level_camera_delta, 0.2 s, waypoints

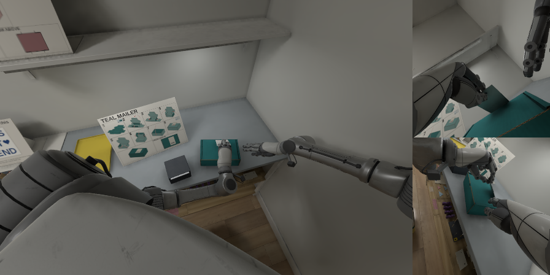R 302 719 410, 0 100 -1, -83 0 55, 39, tips 30 105 101, 29 155 104, 4 166 110, -19 153 110. L 97 679 477, -6 50 87, -1 87 -50, 0, tips 18 -46 133, 25 -58 135, 7 -58 135, -11 -46 61. Base. Head 28 52. Camera 818, 0 79 62, 100 0 0

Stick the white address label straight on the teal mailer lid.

R499499499500500500499t500501499i501500500m500500500r500503496 L501511494500500500501t495489496i499506498m499503497r500501500 B500500500 E500500
